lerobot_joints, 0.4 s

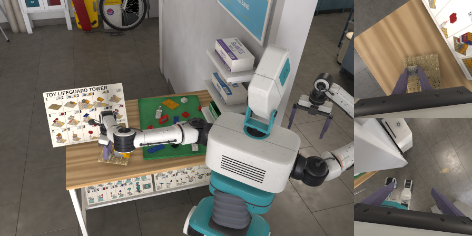R joints 107 42 -65 115 -61 115 -97, 330 -174 303, 0 0 -100, 0 -100 0, 128. L joints 80 141 -102 94 -89 68 62, -16 709 31, -4 11 -99, 95 32 0, 30. Torso joints 262. Base. Camera -895 -132 1246, 69 34 -64, 46 -89 2
{"right_j1.pos": 106.9, "right_j2.pos": 42.3, "right_j3.pos": -65.3, "right_j4.pos": 115.4, "right_j5.pos": -60.7, "right_j6.pos": 115.3, "right_j7.pos": -97.4, "right_grip.pos": 100, "left_j1.pos": 79.8, "left_j2.pos": 141.2, "left_j3.pos": -102.2, "left_j4.pos": 94.0, "left_j5.pos": -89.4, "left_j6.pos": 67.6, "left_j7.pos": 61.7, "left_grip.pos": 24, "t1.pos": 261.8, "forward.pos": 0.0, "left.pos": 0.0, "turn_left.pos": 0.0}

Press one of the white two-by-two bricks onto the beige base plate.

{"right_j1.pos": 106.9, "right_j2.pos": 42.3, "right_j3.pos": -65.3, "right_j4.pos": 115.4, "right_j5.pos": -60.7, "right_j6.pos": 115.3, "right_j7.pos": -97.4, "right_grip.pos": 100, "left_j1.pos": 79.8, "left_j2.pos": 141.3, "left_j3.pos": -102.4, "left_j4.pos": 94.4, "left_j5.pos": -89.6, "left_j6.pos": 67.4, "left_j7.pos": 62.0, "left_grip.pos": 16, "t1.pos": 261.8, "forward.pos": -0.2, "left.pos": 0.0, "turn_left.pos": 0.0}
